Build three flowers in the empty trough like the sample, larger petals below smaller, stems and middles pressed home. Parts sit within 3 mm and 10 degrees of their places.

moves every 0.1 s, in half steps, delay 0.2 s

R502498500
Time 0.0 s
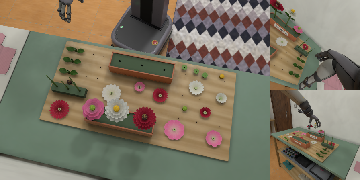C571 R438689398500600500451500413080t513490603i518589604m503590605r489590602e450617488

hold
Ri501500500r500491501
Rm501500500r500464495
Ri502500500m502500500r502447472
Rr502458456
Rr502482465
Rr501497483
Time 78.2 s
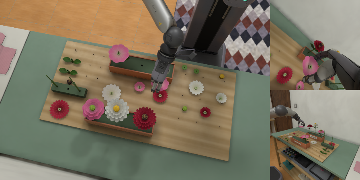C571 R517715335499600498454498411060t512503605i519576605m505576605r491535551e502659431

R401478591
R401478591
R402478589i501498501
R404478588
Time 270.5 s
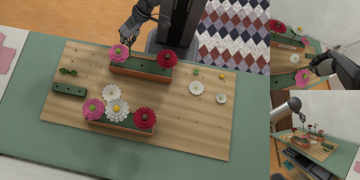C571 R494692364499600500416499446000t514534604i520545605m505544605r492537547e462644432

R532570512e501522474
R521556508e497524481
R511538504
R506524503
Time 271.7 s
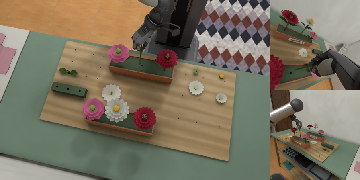C571 R502710368500600500416500446000t514534604i520545605m505544605r492537547e465646424

hold
hold
R506502503
hold
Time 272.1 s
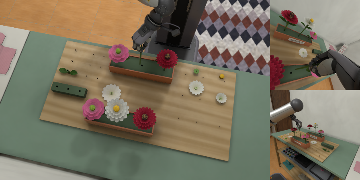C571 R502709367500600500415500447000t514534604i520545605m505544605r492537547e465646423

hold
hold
R511508506
R516514511
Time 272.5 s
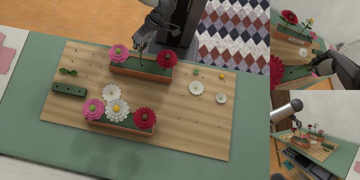C571 R503710368500600500415500447000t514534604i520545605m505544605r492537547e465646423

R520522514
R518526512
R513526509
R507524505
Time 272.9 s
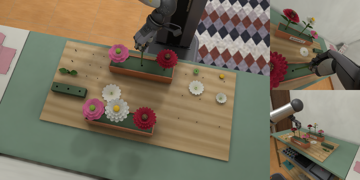C571 R504712369500600500415500447000t514535604i520545605m505544605r492537547e465646422

R504520503
R504518503
R504516501
R504516501
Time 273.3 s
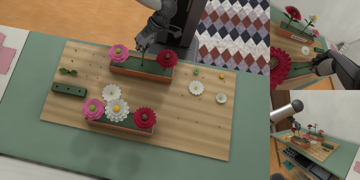C571 R505716370500600500415500447000t514535604i520545605m505544605r492537547e466647420

R504514501
Rt499506498i499497499m500496498
R504514501t500507497i499496499m500496498
Rt500508497m500495498
